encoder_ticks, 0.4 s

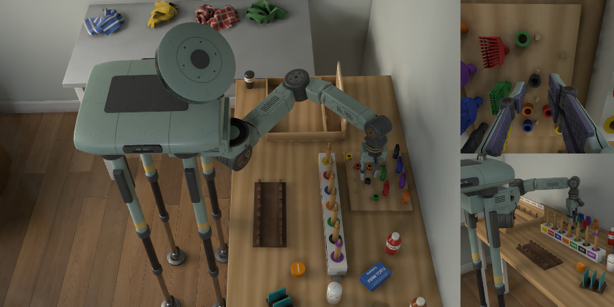R joints -52 100 82 102 78 95 39, 721 -1 75, 0 0 -100, -100 0 0, 33. Torso joints 616. Base. Camera 363 -1213 1680, -8 63 -77, 100 3 -7
1455,3185,2984,3211,2940,3131,2490,33,616,0,0,2048

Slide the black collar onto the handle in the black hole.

1448,3179,2992,3207,2951,3126,2503,33,616,0,0,2048
